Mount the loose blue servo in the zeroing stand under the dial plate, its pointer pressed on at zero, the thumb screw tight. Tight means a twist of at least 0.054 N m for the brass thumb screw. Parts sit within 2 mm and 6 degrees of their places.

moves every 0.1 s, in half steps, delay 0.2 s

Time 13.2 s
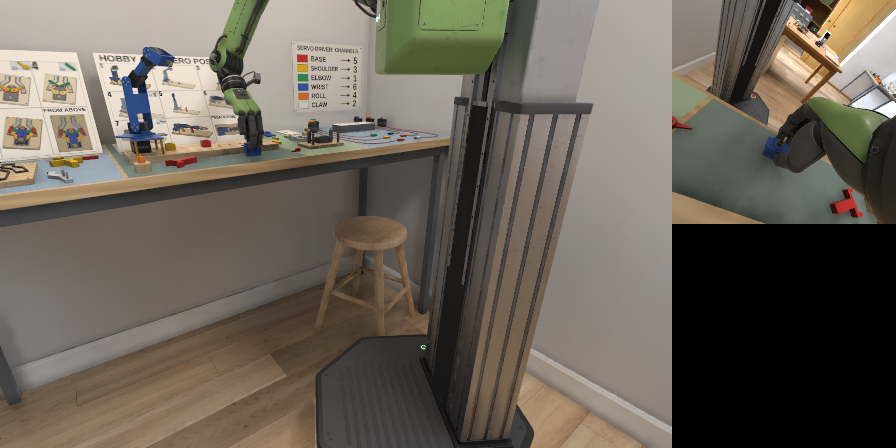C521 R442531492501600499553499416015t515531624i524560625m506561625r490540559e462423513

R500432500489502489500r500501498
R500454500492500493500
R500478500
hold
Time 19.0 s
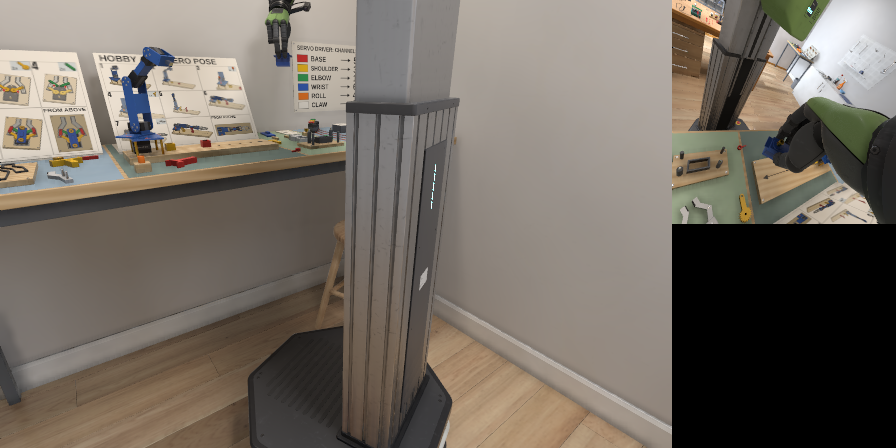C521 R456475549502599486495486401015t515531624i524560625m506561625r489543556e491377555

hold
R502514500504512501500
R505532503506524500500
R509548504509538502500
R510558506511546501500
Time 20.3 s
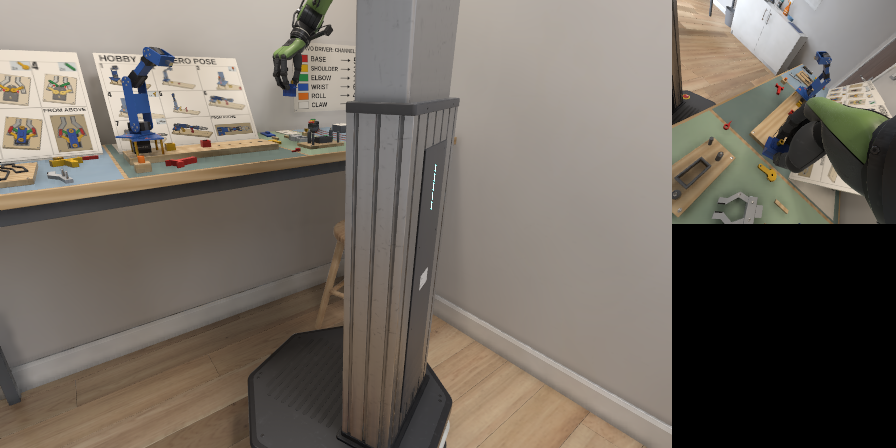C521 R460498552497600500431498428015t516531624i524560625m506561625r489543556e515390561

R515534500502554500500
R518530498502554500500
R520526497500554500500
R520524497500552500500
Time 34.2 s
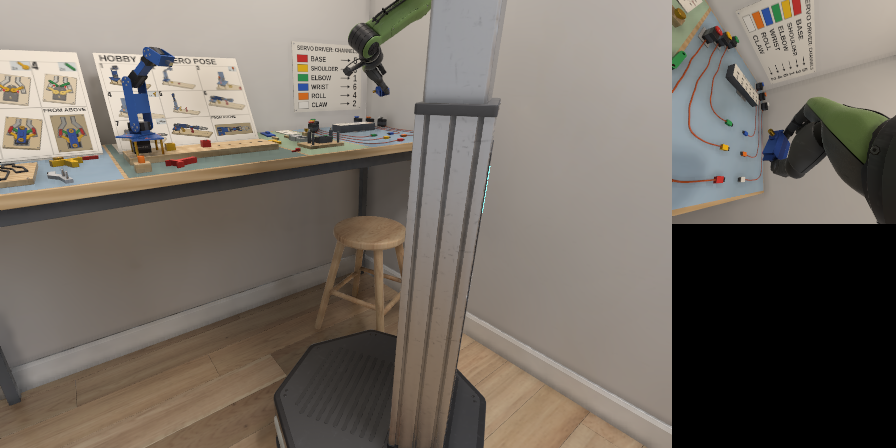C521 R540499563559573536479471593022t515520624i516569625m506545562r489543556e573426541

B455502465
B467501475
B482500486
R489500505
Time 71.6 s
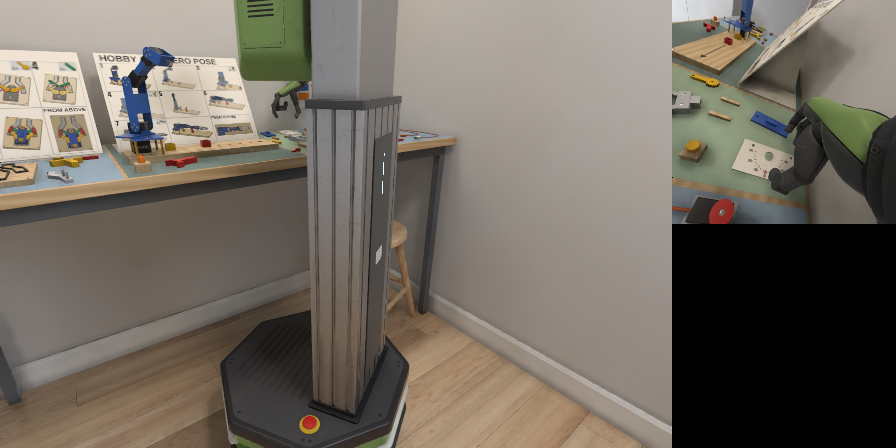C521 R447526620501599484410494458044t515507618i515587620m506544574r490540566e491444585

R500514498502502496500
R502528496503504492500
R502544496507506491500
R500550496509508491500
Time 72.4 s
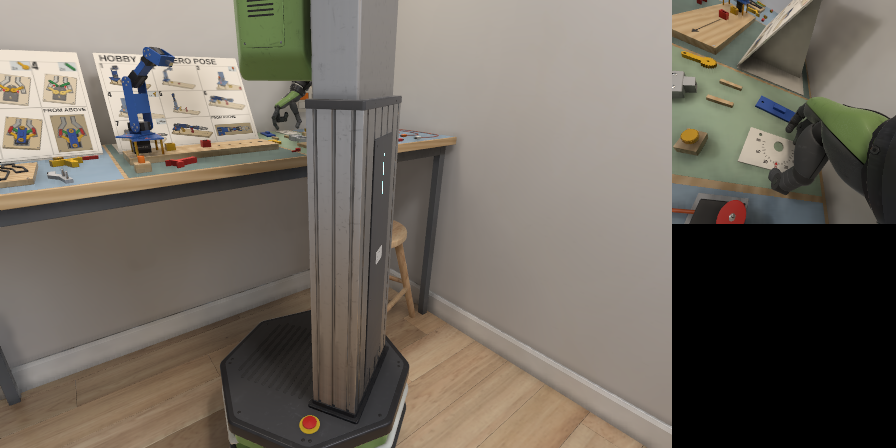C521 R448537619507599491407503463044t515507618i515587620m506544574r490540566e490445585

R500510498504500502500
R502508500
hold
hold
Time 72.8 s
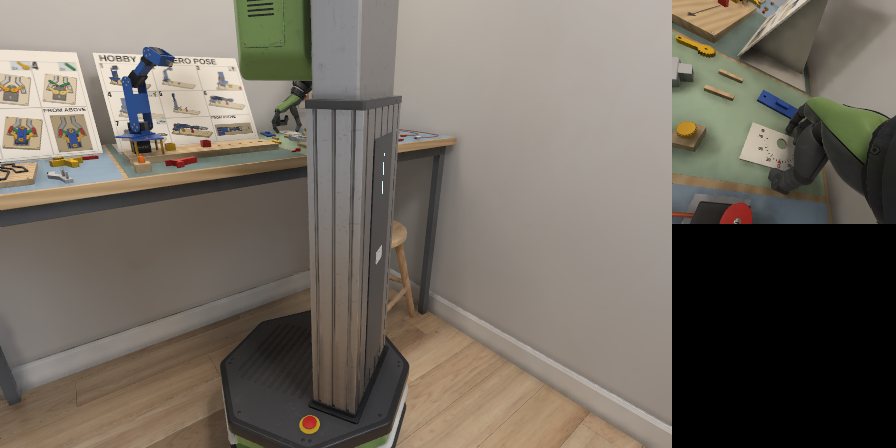C521 R448540619504600496407503463043t515507618i515586619m506544574r490540566e492446585

R502512500502500500500t500505494i500495493
R502518500504502500500t500506493
R502516500t501505493i501494493
R500510498502500500500t501505493i501496494
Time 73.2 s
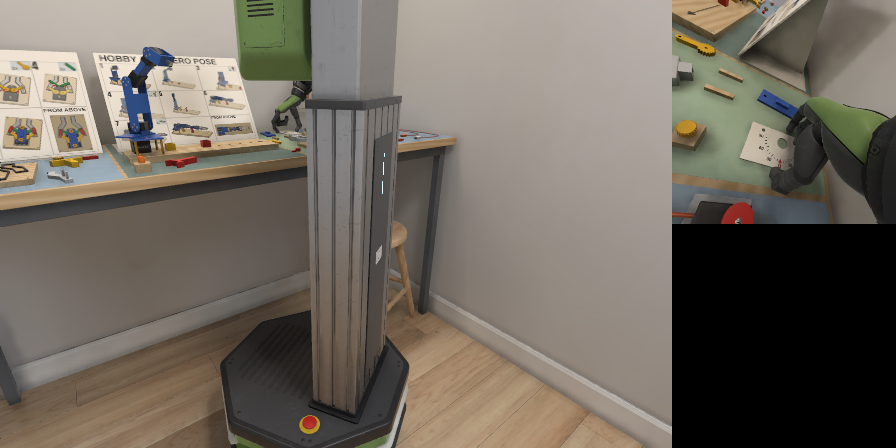C521 R448541619504600496407502463039t515510615i515583615m506544574r490540566e493447585

Rt501504495i501495496
Rt500504502i500495501m500500499r500500499
R500500500i500494502m500500498r500500498
R500498500500500498500m500500497
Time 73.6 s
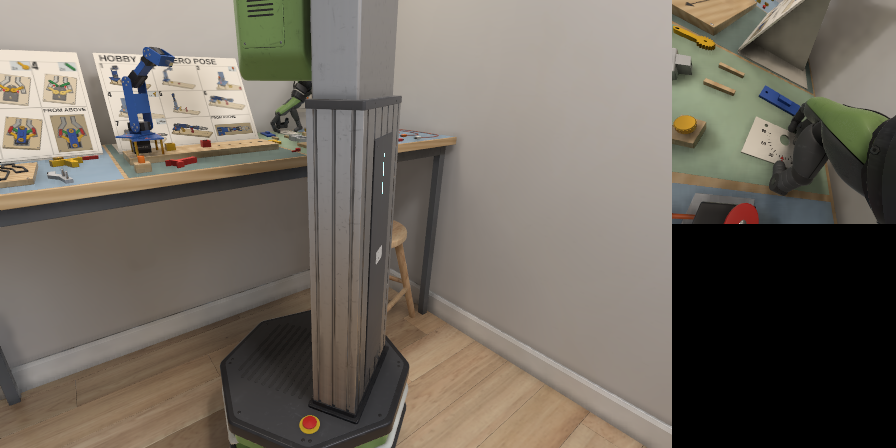C521 R448542619504600498407503464034t516514608i515582609m506544574r490540566e493447585

R502500502498500498500t499503501r500500498
R502498502
R502496502498500500500
R500492500496498500500
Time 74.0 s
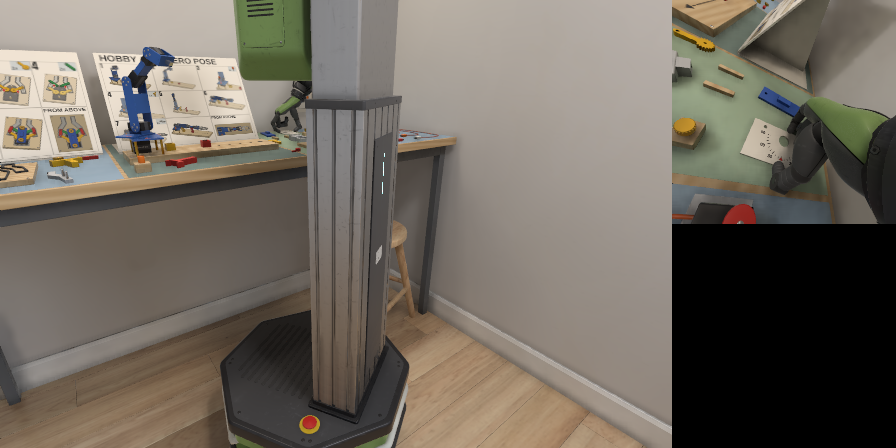C521 R448541619505600497407503464033t516514611i515580611m506544571r490540563e493447585

R500484500494498501500t500504499i501495499
R500474500492498501500t501506498i501495498
R500458500488496501500i501494498m500500499r500501499
R500442502484494502500t500507499
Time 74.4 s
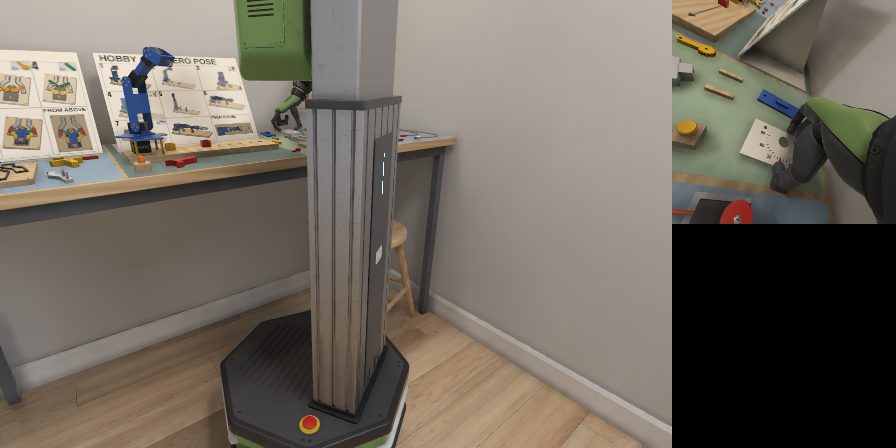C521 R448539619504600494407502463033t515514612i515579611m506544571r490540563e492446585

R498438502484494502500t499508499i501492498
R500446500486494502500m500500499r500500499
R500466500t499509498i501491497
Rt500510498i501490497
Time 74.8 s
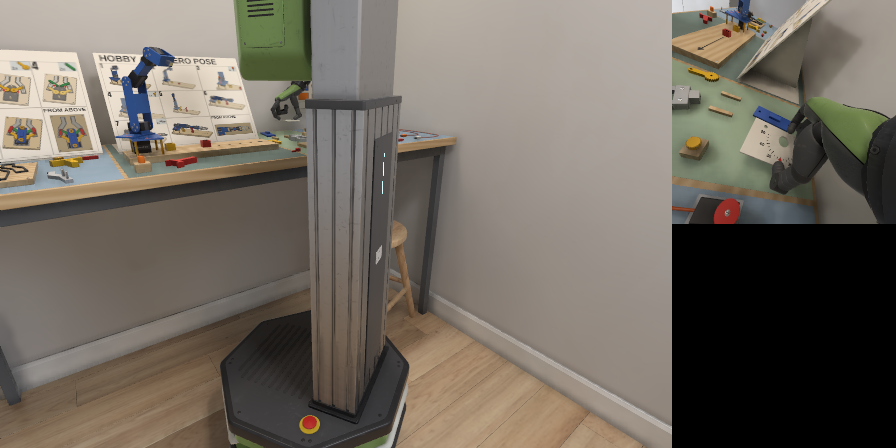C521 R448528620504599484409497460033t516514611i515579611m506544570r490541562e491445585

hold
Rt500512498i501489497m500500499r500500499
R500500498
Rt500513497i502487496m500500499
R500496498
R500488500t500515497i502486496m500500499e500488500
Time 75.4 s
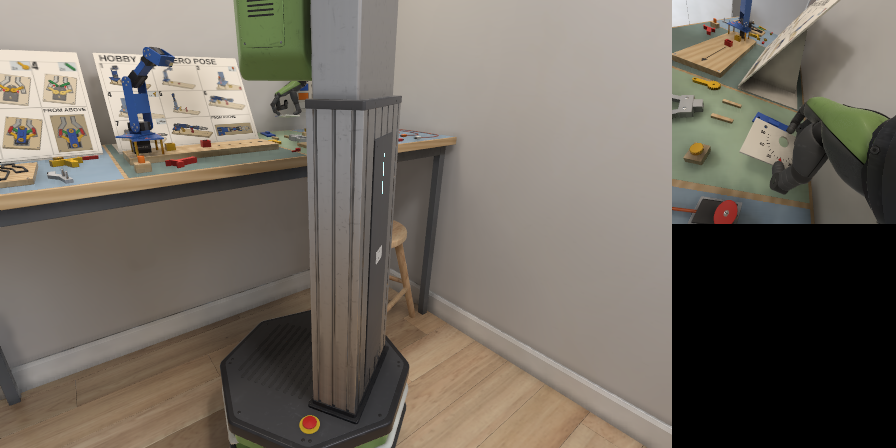C521 R448525620504598482409496459033t516514612i515579611m506544569r490541561e490444585

R500474500e500474500
R502462498t500517496i502485495m500500499r500501499e502460500
R502452496e500454500
R500442498t500518496i502483495m500500499e500450500
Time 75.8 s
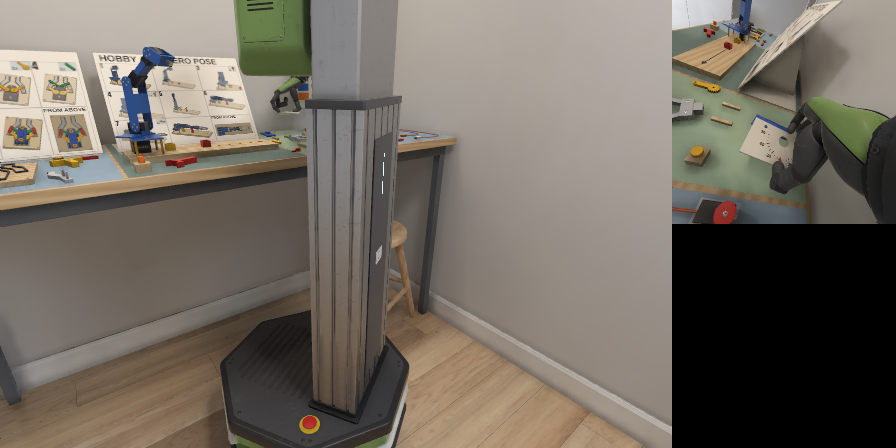C521 R448522620504598482409496459033t516514612i515579611m506544568r490541560e490441585

R500440500e498450500
R500446498t500519495i503482494r500500499e500452500
R502450498e500454500
R502450498t500521494i503480493m500500499e500454500
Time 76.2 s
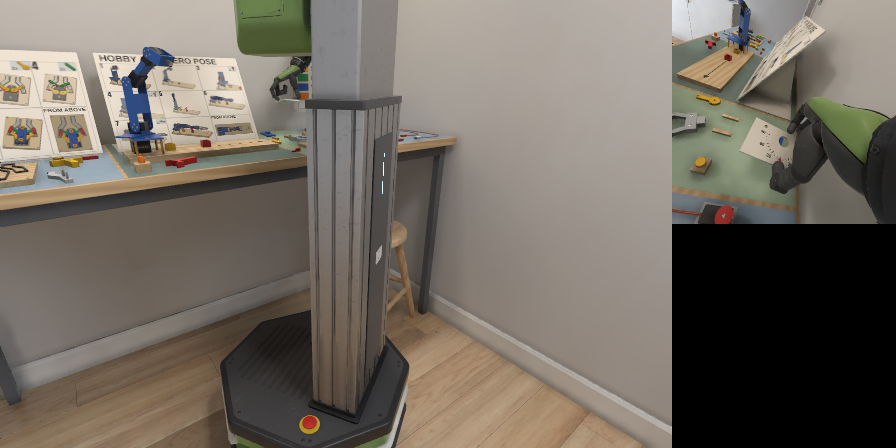C521 R448510620503598481409495458032t516514612i515579611m506544567r490542560e490431585

R502452498e500454500
R500452496e500454500
R500452496t500523493i504478492m500501499r500500499e500454500
R500450498e500454500
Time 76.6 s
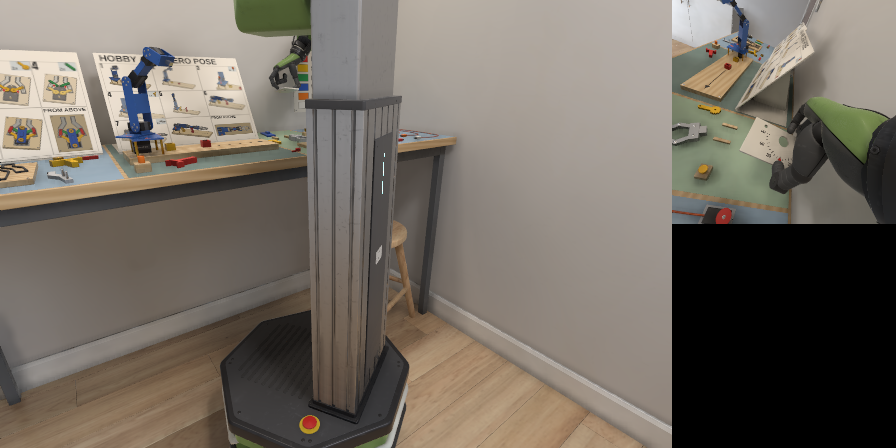C521 R448501620503598481409495458032t517514612i515579611m506544566r490542559e490421585

R500450498t500524493i504477492e500454500
R502452498e500454500
R502462498t500526492i504476491m500500499r500501499e502456500
R502476498e502468500
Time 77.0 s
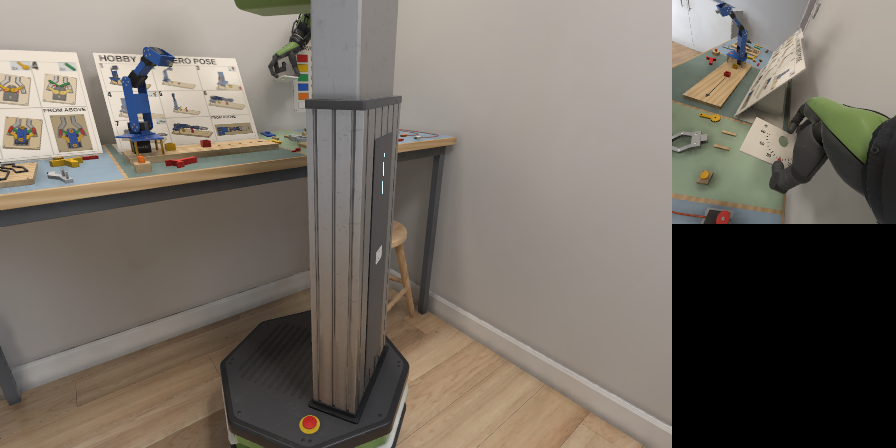C521 R448491620503598481409495458033t517514612i515579611m506545565r490542558e490411585

R500488498t500527492i504474490
hold
Rt500528491i505473489m500500499r500500499
hold
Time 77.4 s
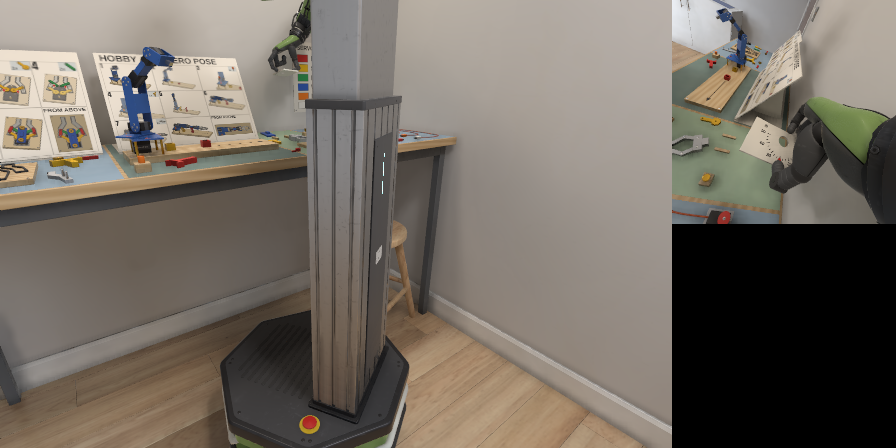C521 R448486619504598482409496459033t517515612i515579611m506545564r490543557e490405585

hold
B499500500
B493500503
B480500509
B465499518
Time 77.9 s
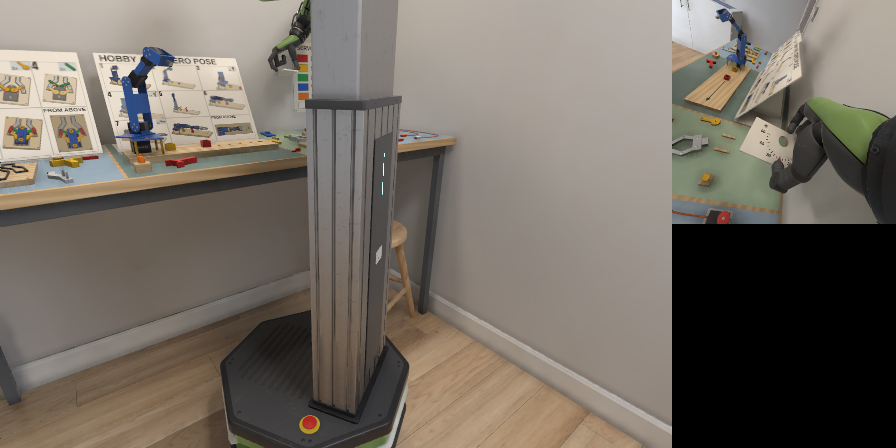C521 R448486620504598482409496459033t517515612i516579611m506545563r490543556e491405585

B453498530
R505494493 B444497535
B438497536
B436496535
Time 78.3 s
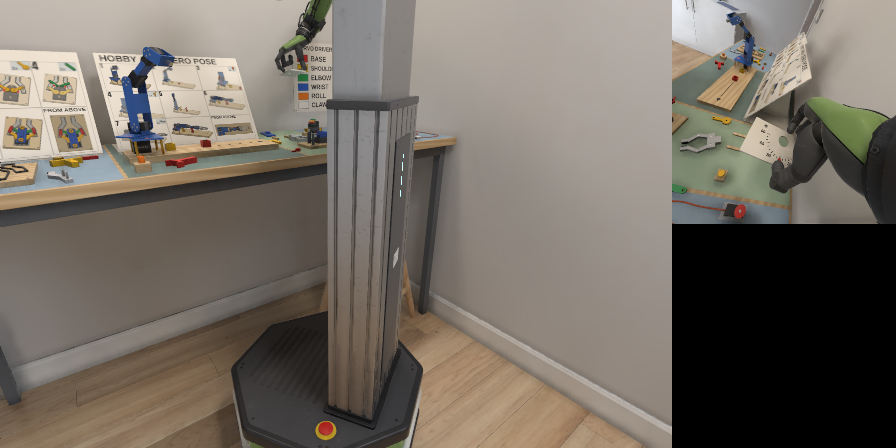C521 R456486614504598482410496457033t517515612i516579611m506545563r490543556e499405580

R500500500 B438496533
R500500500 B444496528
B453497521
B466497514
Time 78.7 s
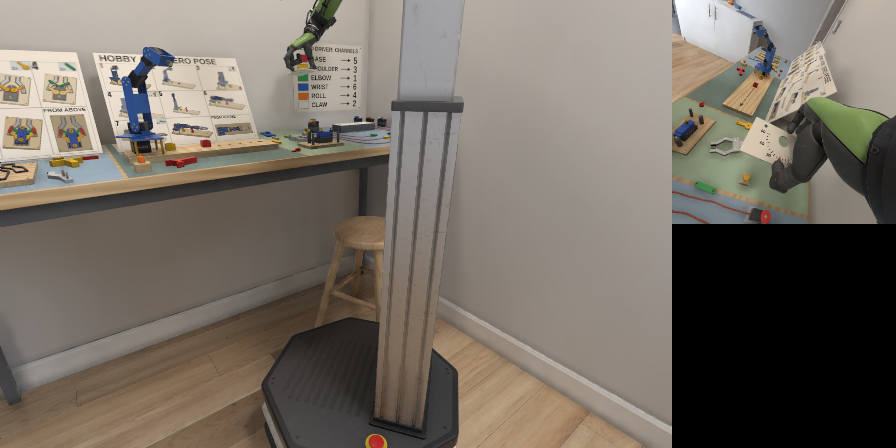C521 R466486602505598482414496449033t517515612i516579611m506545563r490543556e512405572

R498502502 B481498507
hold
hold
hold
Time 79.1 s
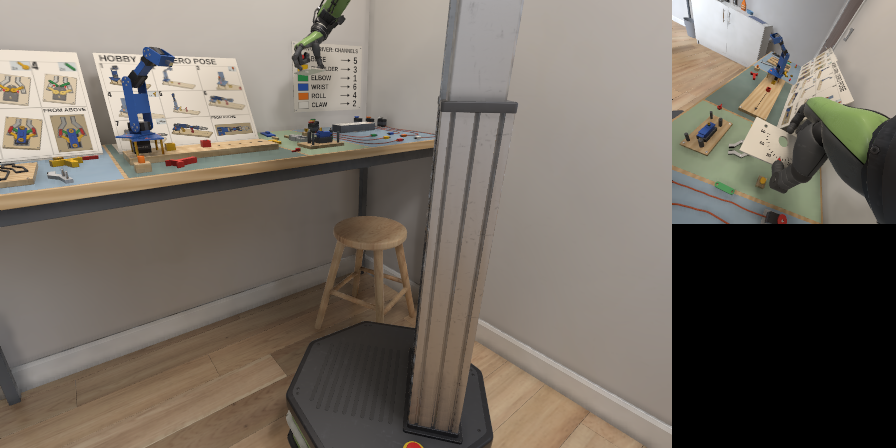C521 R473486595506598483417495445033t517515612i516579611m506545563r490543556e520405567

hold
hold
hold
R498500500
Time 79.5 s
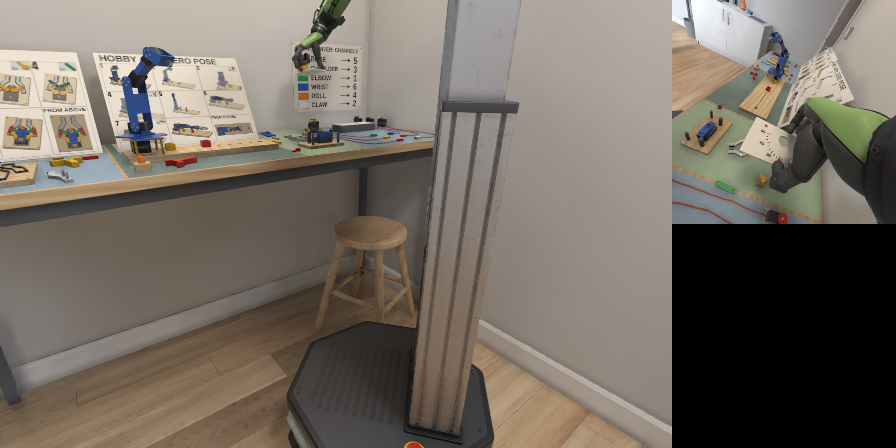C521 R473486595506598483417496445033t517515612i516579611m506545563r490543556e520405567

hold
hold
Rt500529490
R500504498500502500500 B500500500
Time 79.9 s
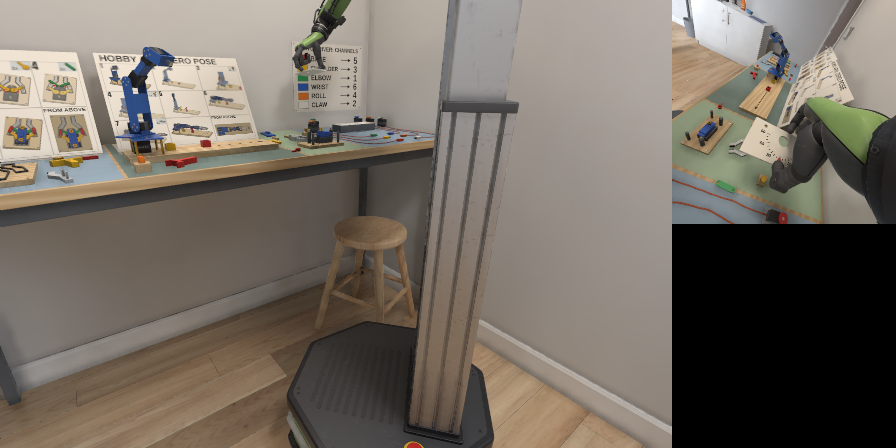C521 R473486595506598483417496445033t517515612i516579611m506545563r490543556e520405567

R492524492502510498500
R487550483504522496500
R481578471504534492500
R480592459506544492500
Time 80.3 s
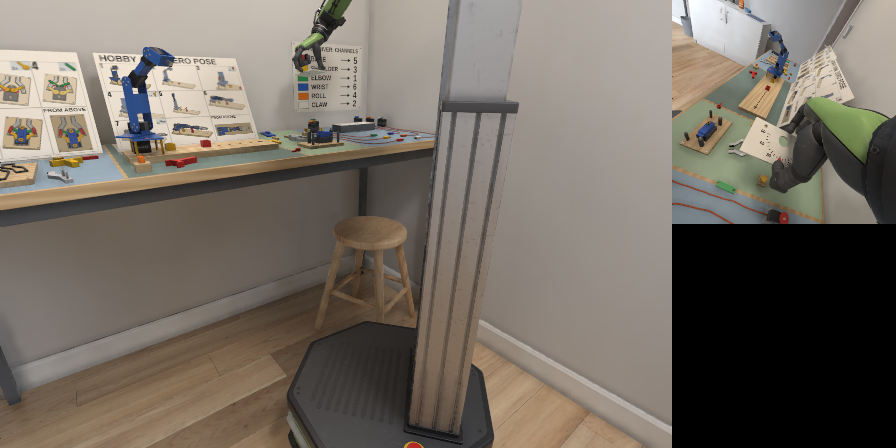C521 R473488595506598483415496447033t517515612i516580611m506545563r490543556e521405567

R482594449506550492500
R484586443506552494500
R491576438506552494500
R495564436506552496500
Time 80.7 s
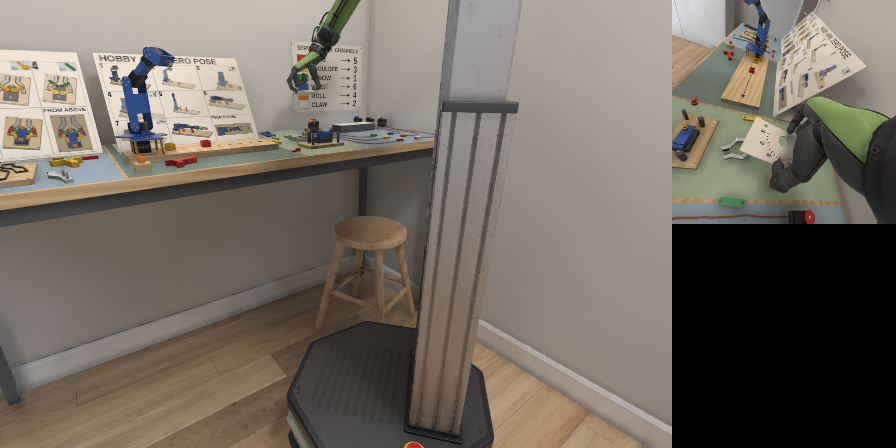C521 R469506587507598484404503473033t517515612i516580611m506545563r490543556e524408568

R499550432504552496500
R505538430504552498500
R509526430506550500500
R515514431506550500500
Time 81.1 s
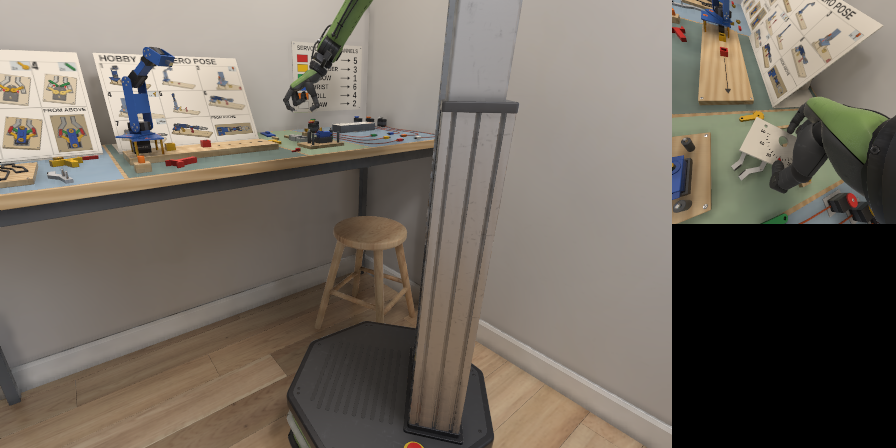C521 R468519574506599485401507510033t517515612i516580611m506545563r490543556e529411568

R519500431506552500500
R527490433506552500500
R533478435506550502500
R541468438506550502500
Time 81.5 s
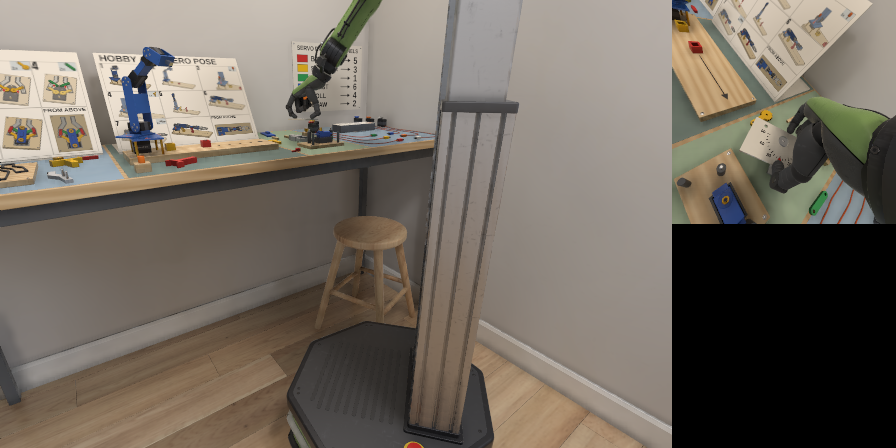C521 R470523560501599487411506545033t517515612i516579611m506545563r490543556e534415567

R549456442508552502500
R552452448506550502500
R550472464502538500500t499528490
R541496482498522496500
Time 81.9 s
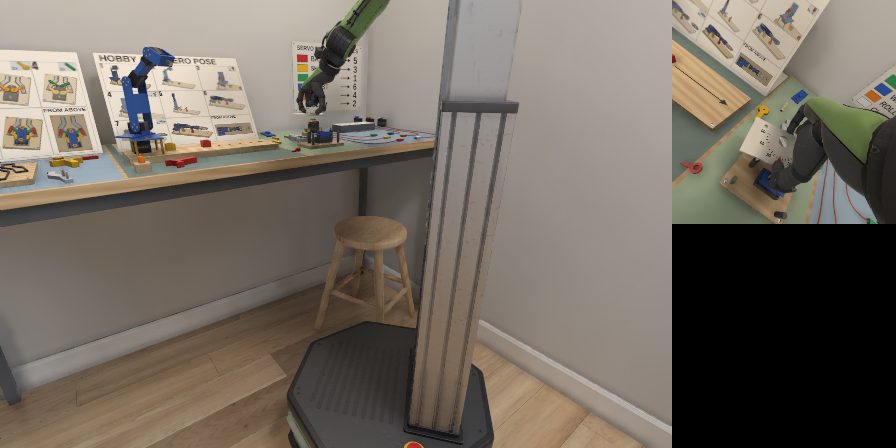C521 R478516547495600493433502574033t517515612i516579611m506545563r490543556e539418567

R524508495498510494500
hold
R500502500
hold
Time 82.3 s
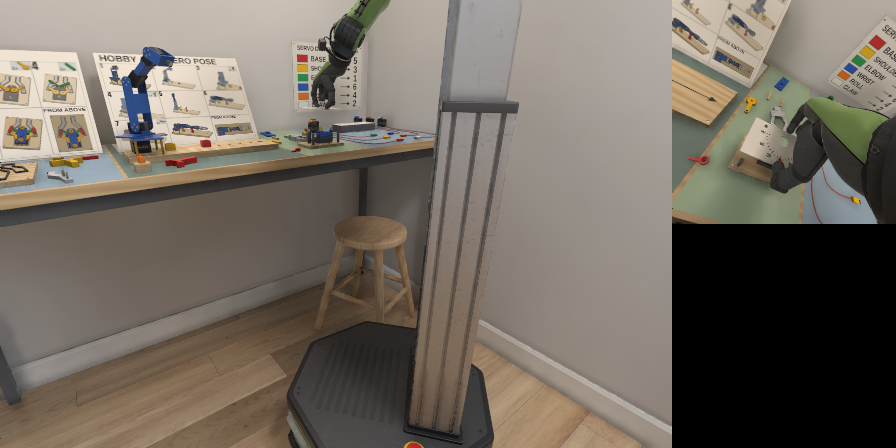C521 R486513542495600494449503586033t516515612i516580611m506545563r490543556e536417567

hold
hold
hold
R500502500
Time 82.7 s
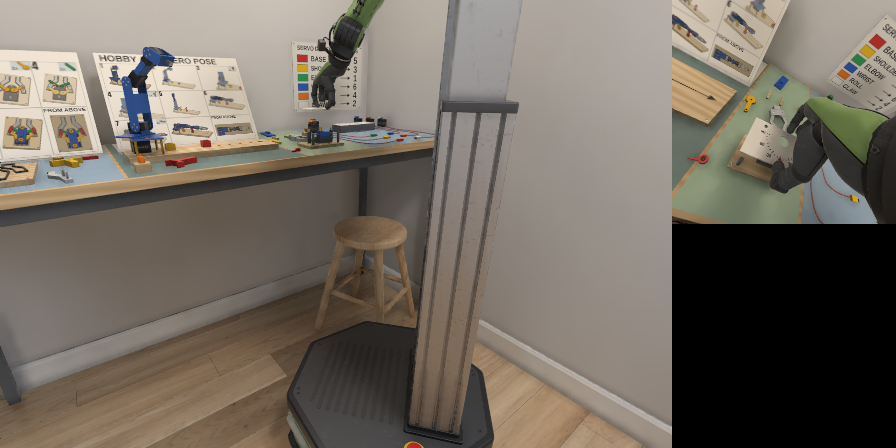C521 R486513542495600494449503586033t516515612i516580611m506545563r490543556e533415568

hold
R502500500
hold
hold
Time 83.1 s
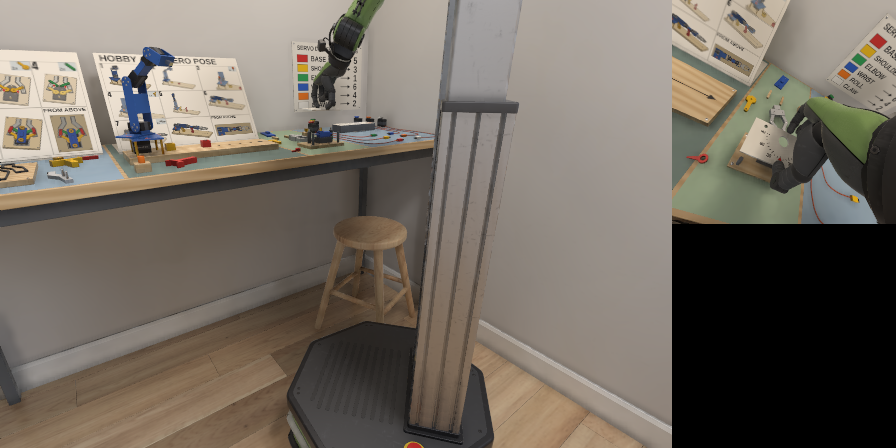C521 R486514542496600494449503586033t516515612i516580611m506545563r490543556e533416568

R500512502494500502500
R500528504488500501500
R502540506480500503500
R502544506478500505500
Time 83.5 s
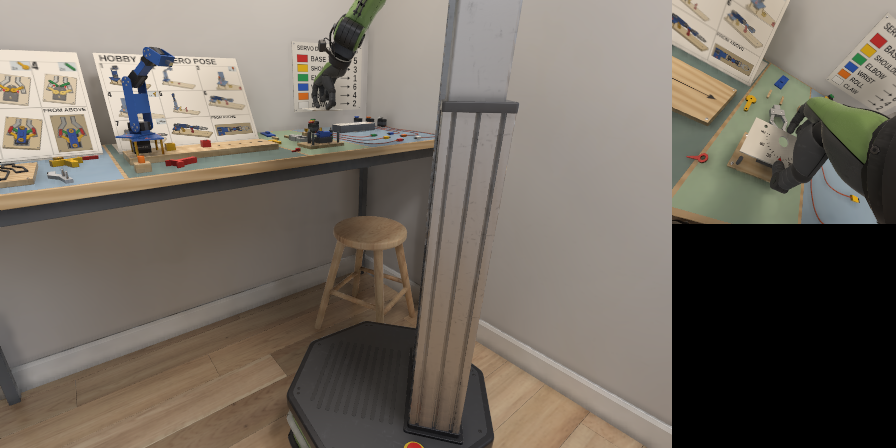C521 R486515542495600493449504586033t516515612i516580611m506545563r490543556e536417567

R500540506478500505500
R502530504480500505500
R500522502484500503500
R500516500490500504500
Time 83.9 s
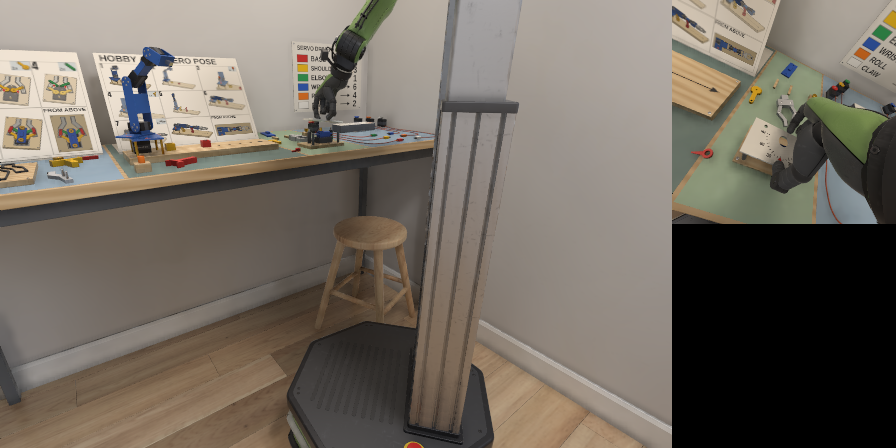C521 R487523543493597478449515584033t516515612i516580611m506545563r490543556e542420566

R502508500502500506500
R502504500514500511500
R502504496518500507500
R500504494518502503500
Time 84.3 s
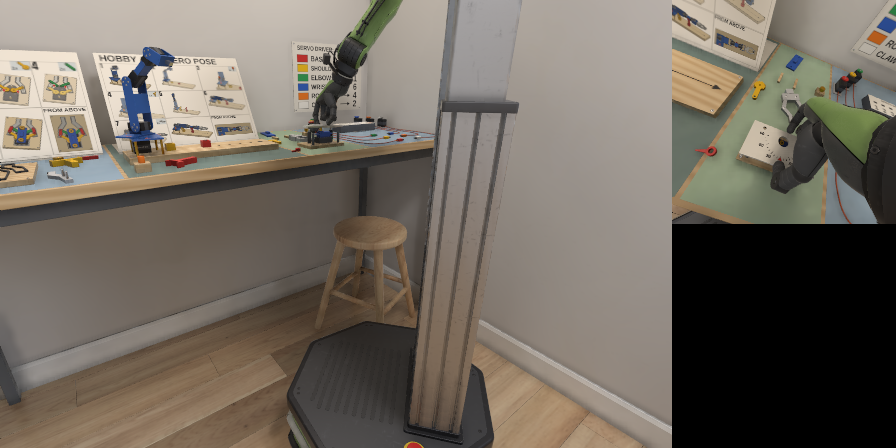C521 R486526543490595472448519583032t515515612i516579611m506545563r490543556e547423565

R496502494516504497500
R494504496516504493500
R496506496519502487500
R496508496519502483500
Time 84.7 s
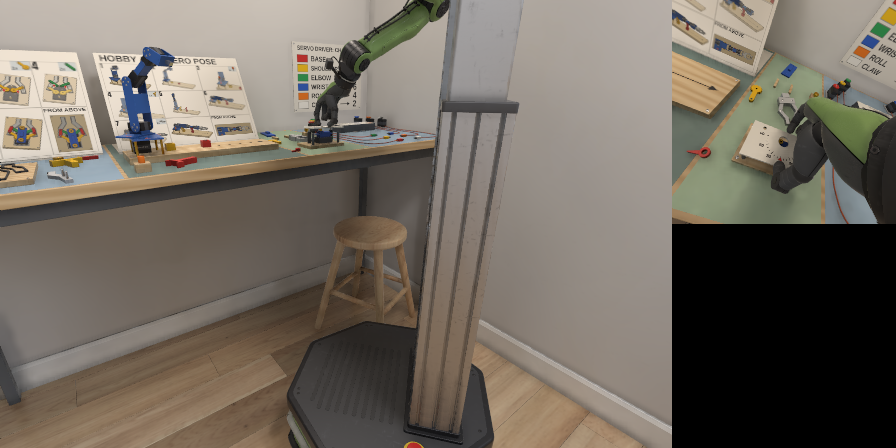C521 R487527543487598484449507585032t515515612i516580611m506545563r490543556e566441552

R496506496511502486500
R496508498
R498510502
R502512502
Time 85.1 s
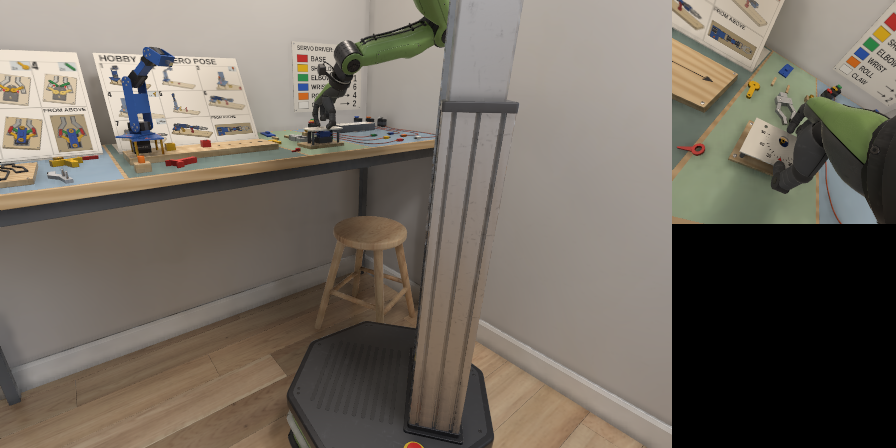C521 R486528542496600495450503587032t515515612i516580611m506545563r490543556e570458540

R502508500
R502504500
hold
Rt502528490i504472489
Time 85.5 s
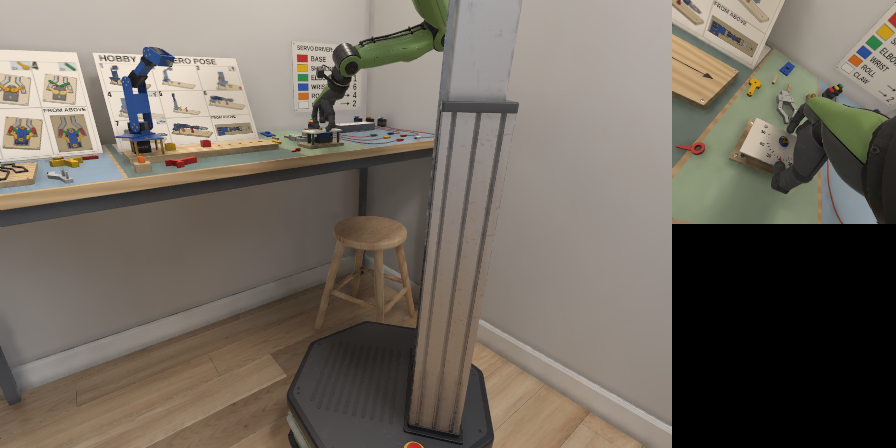C521 R486530542497600494450503587032t515515612i516580611m506545563r490543556e571460538

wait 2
Rt501515496i502485496
R502502502t501500500i501500500
Rt500499502i500501502
Rt500497504i500503505
Rt499496508i500503507
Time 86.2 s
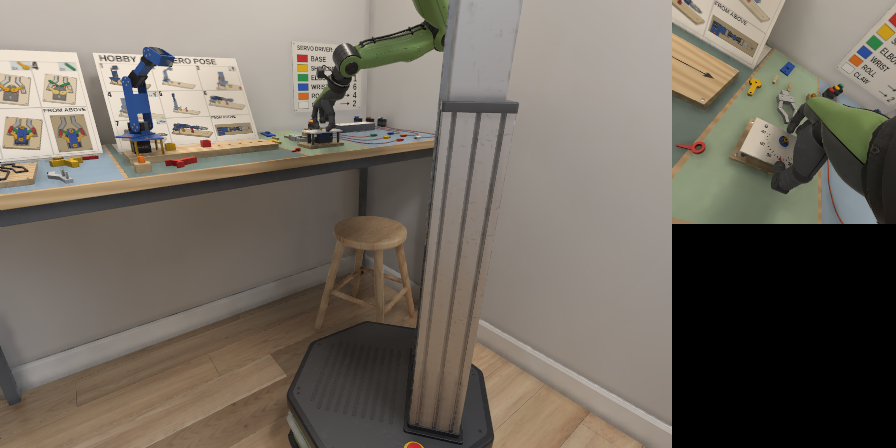C521 R486530542497600494450503587033t515515611i516580611m506545563r490543556e571460538

Rt498496507i500504506
R500502500500500500500t497499505i500502505
Rt500499501m500500502r500499501
R500494500t502498500i500501501m500499505r500499505
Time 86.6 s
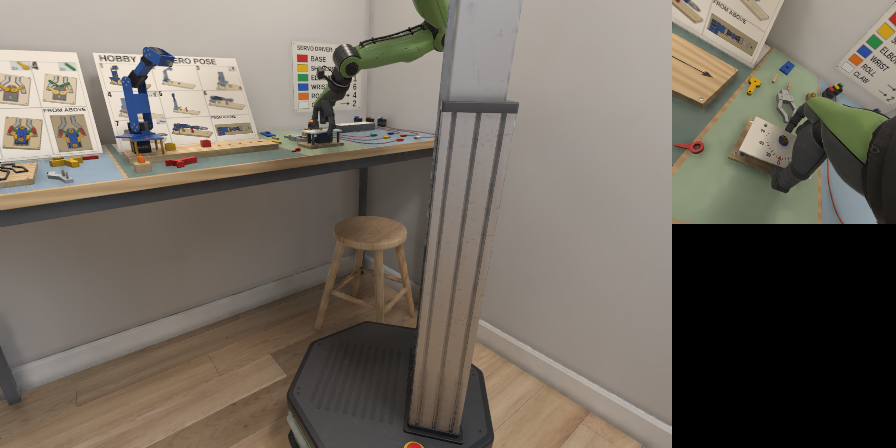C521 R486530543497600494450504587040t513510619i516585619m506545563r490543556e571460538

R500482502502500500500t502497499m500500506r500497506
R500472502504500502500i499501499m500500506r500498506
R500464502m500500505r500499505
R500458498504500504500m500499504
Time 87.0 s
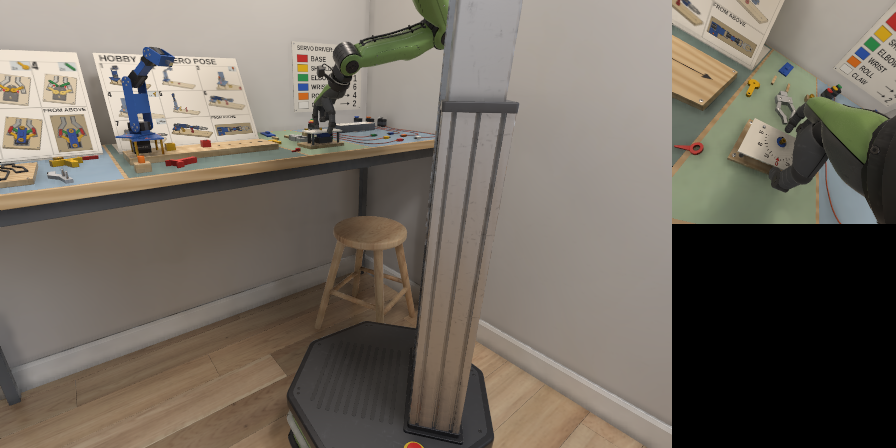C521 R486528543497600495450503587042t514508620i516586621m506544569r490540561e570459539

R500458496m500499503
R500470494502498502500r500500501
R500486496m500500501
hold
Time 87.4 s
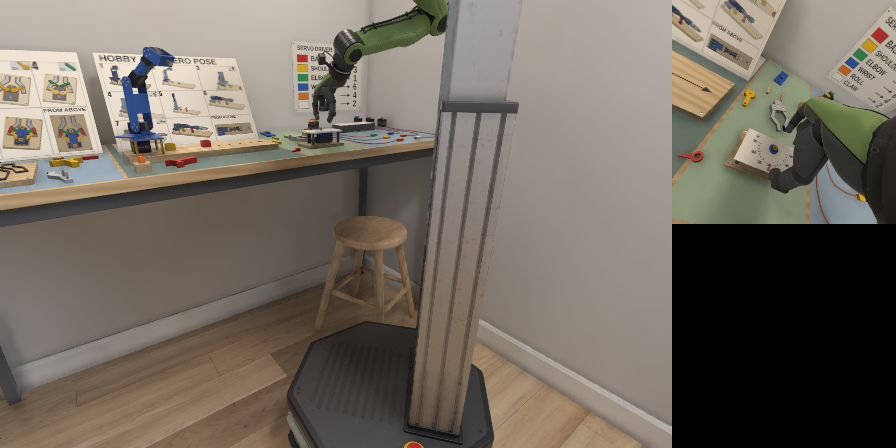C521 R486520543495600497450500587043t515507619i515587620m506543574r490540565e568449548

hold
B500500501
R500500500 B496500508
B489500521
B481499536
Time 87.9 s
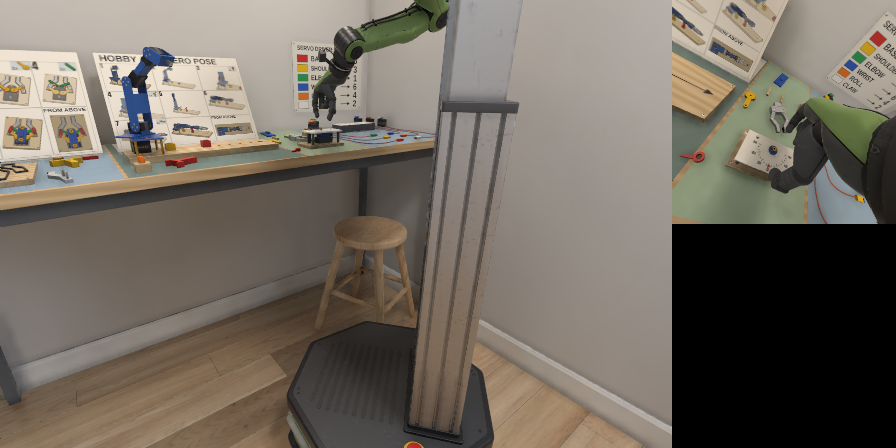C521 R486519542495600497450500586043t515507619i515587620m506543574r490540566e566446550

R502498498 B474499550
B469498560
R500500498 B465498568
R498500500 B462498574
